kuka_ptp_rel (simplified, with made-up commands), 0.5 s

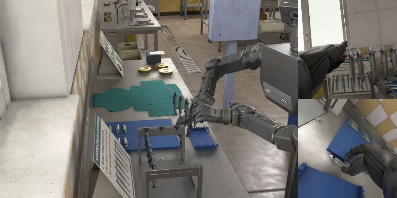R joints 32 64 -66 126 17 -76 88, 424 -263 34, -1 0 -100, 94 -35 -1, 20, tips 13 24 104, 20 57 105, 6 58 105, -9 34 55, -18 33 50. L joints 72 47 -95 131 -25 -61 131, 511 24 279, 59 -64 -49, -73 -16 -67, 0, tips 45 -84 65, 19 -39 47, 4 -37 45, -10 -35 39, -24 -37 42. Torso joints 825. Base. Camera 1015 1214 890, -25 -89 -39, -96 28 -2

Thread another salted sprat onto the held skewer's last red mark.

R: PTP_REL {A1 -1.11, A2 -0.53, A3 -0.45, A4 -1.20, A5 -1.52, A6 1.11, A7 0.57}
R: GRIP(23.7)
R: SET_thumb({thumb_x 0.0, thumb_y -3.3, thumb_z 0.5})
R: SET_index({index_x 0.0, index_y 0.9, index_z 0.0})
R: SET_ring({ring_x 0.1, ring_y 0.2, ring_z 1.1})
R: SET_little({little_x -0.6, little_y -0.1, little_z 1.0})
